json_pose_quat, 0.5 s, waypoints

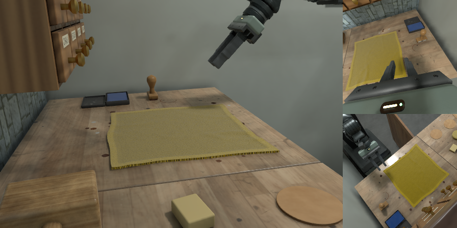R 758 -37 1003, 67 -4 -74, -5 -100 1, 32. Camera 1037 765 1140, -17 -93 -32, -98 19 -3
{"arm": {"position": [0.758, -0.037, 1.003], "rotation": [0.011, 0.932, -0.021, 0.362], "gripper": 0.032}}

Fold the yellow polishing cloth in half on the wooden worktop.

{"arm": {"position": [0.757, -0.037, 0.923], "rotation": [0.011, 0.929, -0.021, 0.370]}}
